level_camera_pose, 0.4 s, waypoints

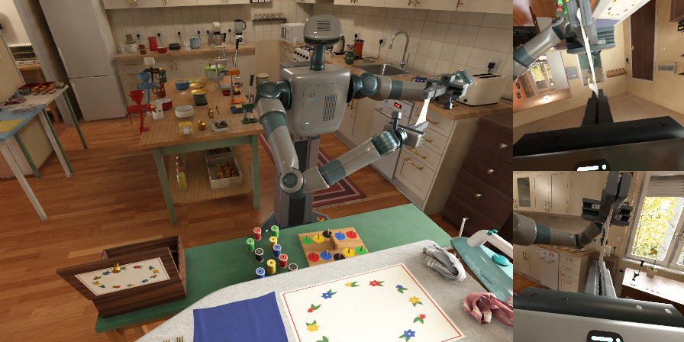R 631 445 1005, 81 -1 58, 58 0 -81, 2. L 585 317 967, -81 0 -59, 59 0 -81, 2. Base. Camera 1633, -2 54 84, 100 3 0
R658611501581499558558500419002 L646579492419500441559500419002 B500500500

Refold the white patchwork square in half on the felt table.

R658612501581500558558500419017 L646577492419500441559500419000
